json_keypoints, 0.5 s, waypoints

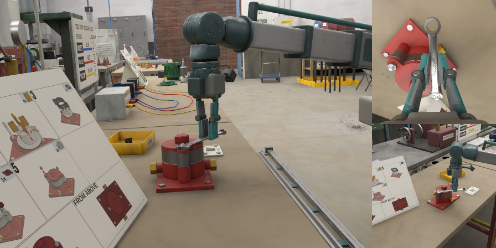R 728 343 97, 0 0 -100, -74 67 0, 12. Base. Camera 829 1253 302, -5 -98 -20, -100 7 -5
{"arm": {"points": [728.3, 343.0, 217.2, 740.2, 332.0, 97.2, 716.1, 353.7, 97.2]}, "base": [0.0, 0.0, 0.000]}

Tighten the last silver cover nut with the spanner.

{"arm": {"points": [717.1, 355.4, 218.0, 723.1, 347.4, 98.0, 710.7, 363.1, 98.1]}}
